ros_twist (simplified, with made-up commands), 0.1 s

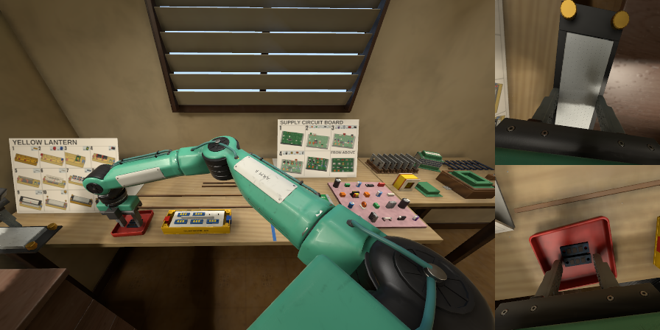R 692 56 24, 0 0 -100, -59 -81 0, 49. L 751 328 126, 0 -1 -100, -81 59 -1, 57. Base. Camera 128 -52 547, 66 -50 -56, -61 -80 0

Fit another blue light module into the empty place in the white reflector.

right_twist: {linear: {x: -0.013, y: -0.104, z: 0.153}, angular: {x: 0.00, y: 0.00, z: -0.17}}
right_gripper: {position: 0.049}
left_twist: {linear: {x: 0.000, y: 0.000, z: 0.000}, angular: {x: 0.00, y: 0.00, z: 0.00}}
left_gripper: {position: 0.052}
cmd_vel: {linear: {x: 0.000, y: 0.000}, angular: {z: 0.00}}
